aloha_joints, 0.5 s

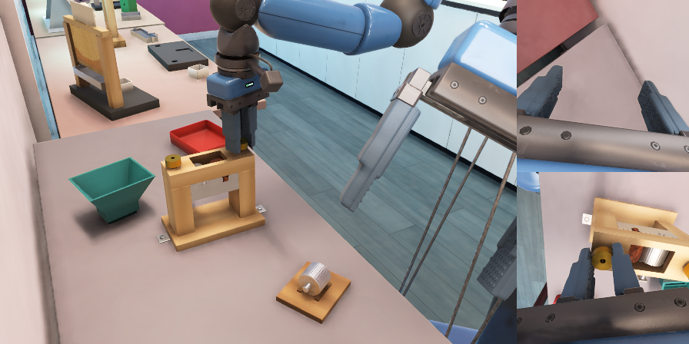R joints -11 12 93 0 -106 68, 502 -137 156, 0 0 -100, 84 54 0, 25. L joints 17 -2 135 0 -98 -137, 473 339 321, 56 18 -81, 75 -53 40, 94. Torso joints 830. Base. Camera 631 536 504, -20 -84 -51, -97 24 -1
[0.305, -0.034, 2.363, 0.000, -1.702, -2.392, 1.00, -0.185, 0.217, 1.631, -0.002, -1.850, 1.179, 0.26, 0.830, 0.000, 0.000, 0.000]

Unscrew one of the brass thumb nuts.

[0.305, -0.035, 2.363, 0.001, -1.702, -2.392, 1.00, -0.185, 0.217, 1.637, -0.003, -1.853, 0.071, 0.16, 0.830, 0.000, 0.000, 0.000]
